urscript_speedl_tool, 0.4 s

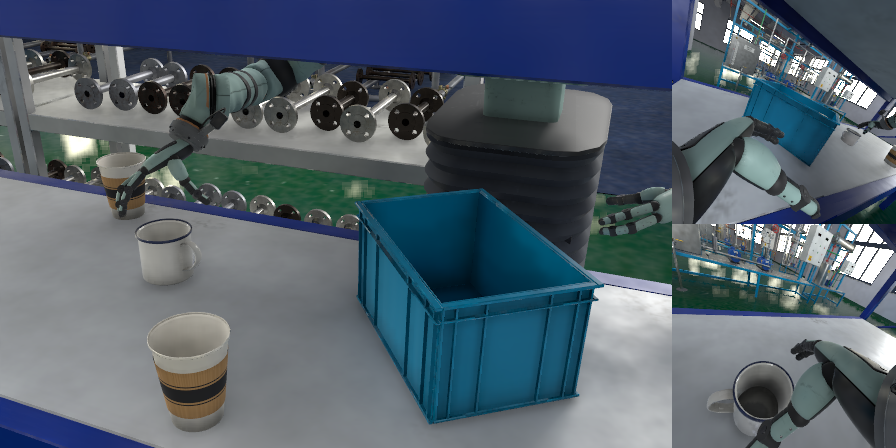R -271 422 979, 14 90 -42, -95 1 -31, 81, tips 12 -26 93, 18 104 95, 3 105 96. L 415 405 933, -85 33 41, 43 0 90, 81, tips 13 10 103, 18 -89 104, 3 -89 105. Camera 1187, 0 41 91, 100 0 0

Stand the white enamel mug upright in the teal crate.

speedl(in_tool([0.005, 0.000, 0.093, 0.00, 0.00, 0.00]), a=5) # right
rq_move(0) # right
set_thumb([0.000, 0.009, 0.004]) # right
set_index([0.000, -0.009, 0.006]) # right
set_middle([0.000, -0.009, 0.004]) # right
speedl(in_tool([0.000, 0.000, 0.000, 0.00, 0.00, 0.00]), a=5) # left
rq_move(0) # left
set_thumb([0.000, 0.000, 0.000]) # left
set_index([0.000, 0.000, 0.000]) # left
set_middle([0.000, 0.000, 0.000]) # left
